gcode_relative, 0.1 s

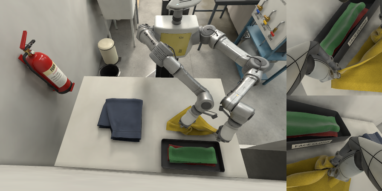R 718 66 51, -7 8 -99, 62 -77 -10, 0, tips 16 38 135, 26 53 135, 6 55 136, -11 52 132. L 772 243 66, -16 7 -99, -90 40 17, 0, tips 17 -43 136, 26 -54 136, 8 -54 137, -11 -51 131. Base. Camera 984 -165 919, -48 -6 -87, -5 100 -4

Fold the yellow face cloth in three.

G4 P0
